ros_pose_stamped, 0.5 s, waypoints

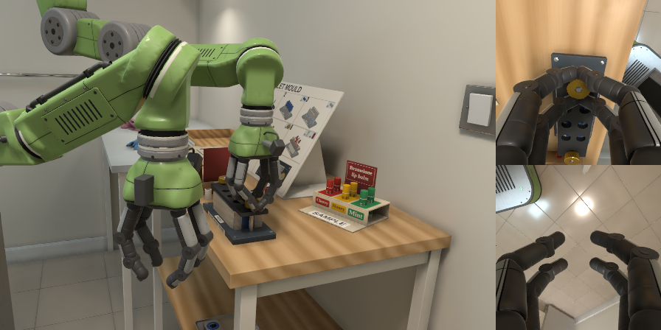R 495 -276 74, 0 0 -100, 98 -21 0, 28, tips 18 -22 147, 18 22 147, -18 22 147, -18 -22 147. L 580 -11 75, 0 0 -100, -84 -54 0, 0, tips 19 4 145, 18 -7 146, -18 -4 146, -18 7 146. Base. Camera 649 -741 346, -11 96 -26, 99 12 4
right_pose: {position: {x: 0.4948, y: -0.2763, z: 0.0738}, orientation: {x: -0.778, y: -0.628, z: 0.001, w: 0.000}}
right_gripper: {position: 0.0280}
right_thumb: {thumb_x: 0.0183, thumb_y: -0.0223, thumb_z: 0.1466}
right_index: {index_x: 0.0184, index_y: 0.0217, index_z: 0.1465}
right_middle: {middle_x: -0.0184, middle_y: 0.0216, middle_z: 0.1467}
right_ring: {ring_x: -0.0184, ring_y: -0.0218, ring_z: 0.1466}
left_pose: {position: {x: 0.5804, y: -0.0107, z: 0.0751}, orientation: {x: 0.877, y: -0.481, z: -0.001, w: 0.001}}
left_gripper: {position: 0.0000}
left_thumb: {thumb_x: 0.0187, thumb_y: 0.0037, thumb_z: 0.1455}
left_index: {index_x: 0.0184, index_y: -0.0072, index_z: 0.1459}
left_middle: {middle_x: -0.0184, middle_y: -0.0037, middle_z: 0.1460}
left_ring: {ring_x: -0.0184, ring_y: 0.0071, ring_z: 0.1462}
base: {forward: 0.0000, left: 0.0000, turn_left: 0.000}

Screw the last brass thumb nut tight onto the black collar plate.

right_pose: {position: {x: 0.4945, y: -0.2763, z: 0.0739}, orientation: {x: -0.778, y: -0.628, z: 0.001, w: 0.000}}
right_gripper: {position: 0.0284}
right_thumb: {thumb_x: 0.0183, thumb_y: -0.0224, thumb_z: 0.1467}
right_index: {index_x: 0.0184, index_y: 0.0225, index_z: 0.1464}
right_middle: {middle_x: -0.0184, middle_y: 0.0220, middle_z: 0.1468}
right_ring: {ring_x: -0.0184, ring_y: -0.0217, ring_z: 0.1468}
left_pose: {position: {x: 0.5805, y: -0.0108, z: 0.0767}, orientation: {x: 0.830, y: -0.557, z: -0.002, w: 0.001}}
left_gripper: {position: 0.0197}
left_thumb: {thumb_x: 0.0179, thumb_y: 0.0190, thumb_z: 0.1470}
left_index: {index_x: 0.0184, index_y: -0.0186, index_z: 0.1471}
left_middle: {middle_x: -0.0184, middle_y: -0.0183, middle_z: 0.1470}
left_ring: {ring_x: -0.0184, ring_y: 0.0180, ring_z: 0.1465}
base: {forward: 0.0001, left: 0.0000, turn_left: 0.000}
